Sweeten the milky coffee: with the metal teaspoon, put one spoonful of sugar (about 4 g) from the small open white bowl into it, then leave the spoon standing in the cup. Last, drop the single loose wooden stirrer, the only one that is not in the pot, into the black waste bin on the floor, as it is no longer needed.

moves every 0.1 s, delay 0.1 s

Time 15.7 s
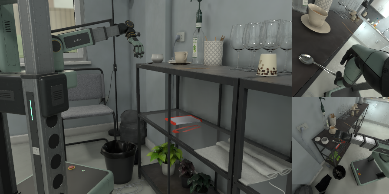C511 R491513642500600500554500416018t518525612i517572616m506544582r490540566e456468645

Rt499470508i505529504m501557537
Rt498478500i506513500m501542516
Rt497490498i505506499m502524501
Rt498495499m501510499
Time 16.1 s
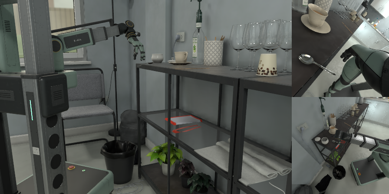C511 R491513642500600500554500416095t517491624i522604625m506598626r490540566e456468645

hold
Rm500503500
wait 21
R501500497506500503500t500507501i500494501m500497500
R502502492513501506500t500510501i500491501m500494500
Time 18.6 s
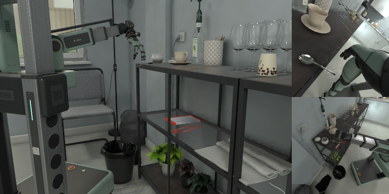C511 R491513642500600500554500416096t515488623i524606624m506606625r490540566e456468645

R502504487521502511500t500512501i500489501m500491500
R502506483528502514500t500511500i500490500m500490500
R503507482532502516500t500511500i500490500m500489500
R503508481534502516500t500511500i500489500m500489500
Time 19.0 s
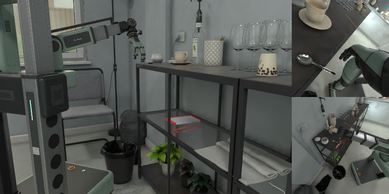C511 R491514639491598517552520417079t515501624i524593625m506597625r490540566e460465636

R503508481535503516500t500511500i500489500m500489500
R502508482535503516500t500511500i500489500m500489500
R502509483535503517500t500511500i500489500m500489500
R502511484535502517500t500510500i500489500m500489500
